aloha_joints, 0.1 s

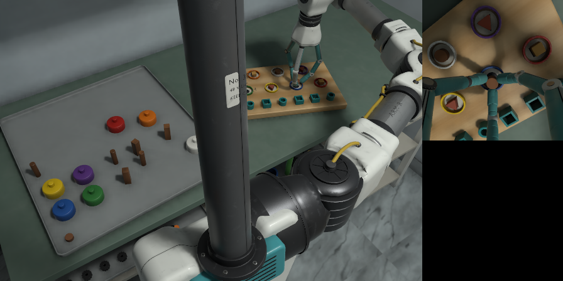R joints 99 77 -82 71 -93 96 -11, 550 -577 48, 0 0 -100, -100 -9 0, 15, tips 0 -15 199, 11 6 200, -12 7 200. Torso joints 218. Base. Camera -164 134 836, 59 -33 -74, -49 -87 0
[1.722, 1.337, -1.432, 1.239, -1.620, 1.678, -0.188, 0.09, 0.000, -0.015, 0.199, 0.011, 0.006, 0.200, -0.012, 0.007, 0.200, 0.218, 0.000, 0.000, 0.000]

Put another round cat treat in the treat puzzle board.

[1.710, 1.337, -1.435, 1.240, -1.618, 1.663, -0.187, 0.00, 0.000, -0.013, 0.199, 0.009, 0.004, 0.198, -0.009, 0.005, 0.199, 0.218, 0.000, 0.000, 0.000]
